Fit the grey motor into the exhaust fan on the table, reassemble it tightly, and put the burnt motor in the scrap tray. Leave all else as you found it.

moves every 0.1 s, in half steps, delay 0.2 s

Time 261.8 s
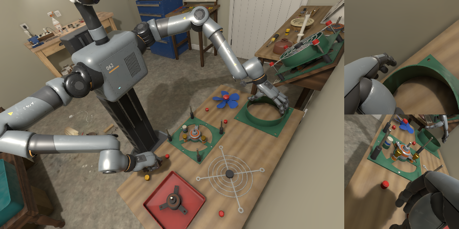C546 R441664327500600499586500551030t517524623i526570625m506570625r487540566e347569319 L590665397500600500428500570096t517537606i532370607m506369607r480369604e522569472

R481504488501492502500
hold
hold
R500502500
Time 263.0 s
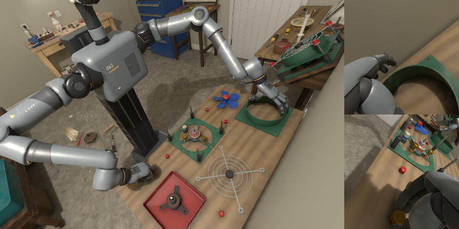C546 R433675322500600500580500559029t517524623i526569625m506570625r487540566e346573319 L590665397500600500428500570096t517537606i532370607m506369607r480369604e522569472

Rt500504500i500495500m500495500
R500502500t500503500m500495500
Rt500499500m500499500
R500502500t501510497i499494498m500495497r500500499
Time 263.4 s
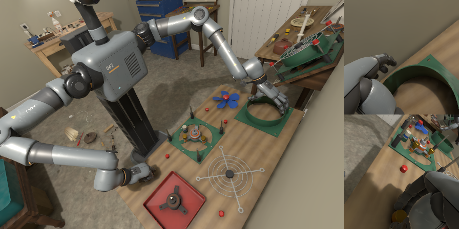C546 R434675322500600500580500559020t517528623i525563625m506565625r487540566e347574319 L590665397500600500428500570096t517537606i532370607m506369607r480369604e522569472

Rt502522493i499488496m500490495r500500497
R500498500t503530488i499485494m500487493
R499488502t503528489m500487494r500500497
R499478502t503526491i499486495m500487495r500500497
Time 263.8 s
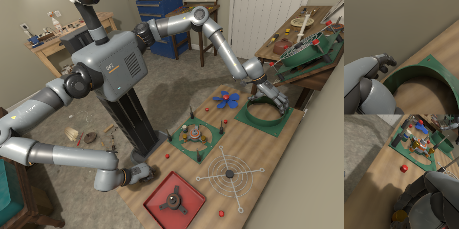C546 R434676322500600500580500559016t517529623i525561625m506563624r487540564e347574319 L590665397500600500428500570096t517537606i532370607m506369607r480369604e522569472

R500474500t503519494i499490497m500490497r500500497
R500476500m500490496r500500497
R500486500t503522493i499488496m500489495r500500497
Rt503523492m500488495
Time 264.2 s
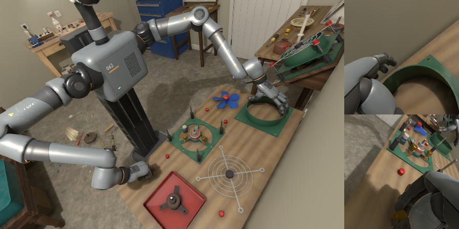C546 R433671322500600500580500559016t517530623i525561625m506563625r487540560e346569320 L590665397500600500428500570096t517537606i532370607m506369607r480369604e522569472

R500498500t503524491i499487495r500501498
Rt502523492
R501498502500498500500i499488496r500501499
R514496515500490500500
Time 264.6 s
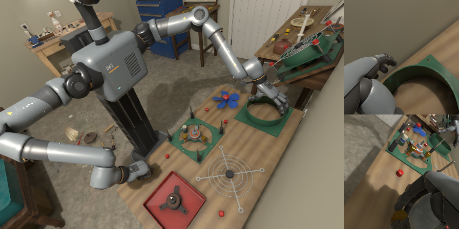C546 R434670322500600500580500559016t517530623i525561624m506563624r487541558e346569320 L590665397500600500428500570096t517537606i532370607m506369607r480369604e522569472

R530492532500478500500r500501499
R551486553500466500500
R566482567499456502500t503522493r500501499
R572480573499452502500e561572476
